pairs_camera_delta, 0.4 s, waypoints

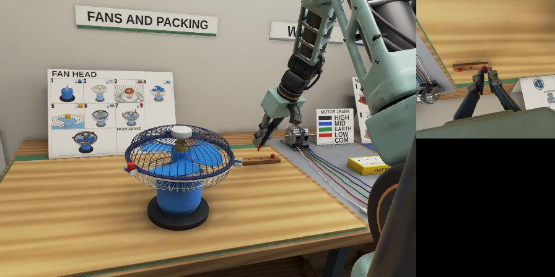R 162 5 923, -28 68 68, -86 13 -49, 12. Base. Camera 447, 7 -93 -36

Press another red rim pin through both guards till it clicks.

position x=-48 y=-12 z=-158 rotation rx=+1.5 ry=-23.4 rz=-8.8 grip=-11 | base forward=+0 left=+0 turn_left=+0.0
